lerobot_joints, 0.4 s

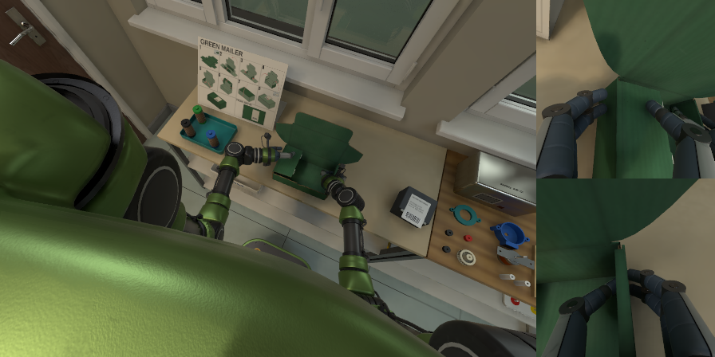R joints -16 -5 83 48 -38 60, 560 -64 26, 70 -2 -71, 0 -100 2, 4, tips 0 -12 143, 12 9 145, -12 9 145. L joints 16 -6 82 84 -76 39, 541 163 77, 69 -40 -61, -8 -87 49, 52, tips 0 37 146, 12 -33 147, -12 -33 147. Torso joints 678. Base. Camera 84 26 909, 35 17 -92, 43 -90 0
{"right_j1.pos": -15.6, "right_j2.pos": -4.7, "right_j3.pos": 82.9, "right_j4.pos": 48.4, "right_j5.pos": -37.9, "right_j6.pos": 59.8, "right_grip.pos": 3, "right_thumb_x.pos": 0.0, "right_thumb_y.pos": -12.2, "right_thumb_z.pos": 143.2, "right_index_x.pos": 11.5, "right_index_y.pos": 8.7, "right_index_z.pos": 145.2, "right_middle_x.pos": -11.5, "right_middle_y.pos": 8.7, "right_middle_z.pos": 145.0, "left_j1.pos": 16.4, "left_j2.pos": -5.6, "left_j3.pos": 82.4, "left_j4.pos": 84.1, "left_j5.pos": -75.9, "left_j6.pos": 38.9, "left_grip.pos": 42, "left_thumb_x.pos": 0.0, "left_thumb_y.pos": 36.6, "left_thumb_z.pos": 145.6, "left_index_x.pos": 11.5, "left_index_y.pos": -32.9, "left_index_z.pos": 146.6, "left_middle_x.pos": -11.5, "left_middle_y.pos": -33.0, "left_middle_z.pos": 146.7, "t1.pos": 678.0, "forward.pos": 0.0, "left.pos": 0.0, "turn_left.pos": 0.0}

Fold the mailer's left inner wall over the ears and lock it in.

{"right_j1.pos": -15.7, "right_j2.pos": -4.8, "right_j3.pos": 82.4, "right_j4.pos": 49.6, "right_j5.pos": -36.9, "right_j6.pos": 58.1, "right_grip.pos": 0, "right_thumb_x.pos": 0.0, "right_thumb_y.pos": 2.9, "right_thumb_z.pos": 135.7, "right_index_x.pos": 11.5, "right_index_y.pos": -3.7, "right_index_z.pos": 139.4, "right_middle_x.pos": -11.5, "right_middle_y.pos": -5.2, "right_middle_z.pos": 138.2, "left_j1.pos": 13.1, "left_j2.pos": -6.0, "left_j3.pos": 84.9, "left_j4.pos": 72.6, "left_j5.pos": -75.1, "left_j6.pos": 31.4, "left_grip.pos": 40, "left_thumb_x.pos": 0.0, "left_thumb_y.pos": 34.2, "left_thumb_z.pos": 145.5, "left_index_x.pos": 11.5, "left_index_y.pos": -33.0, "left_index_z.pos": 146.5, "left_middle_x.pos": -11.5, "left_middle_y.pos": -33.1, "left_middle_z.pos": 146.7, "t1.pos": 677.7, "forward.pos": 0.0, "left.pos": 0.0, "turn_left.pos": 0.0}
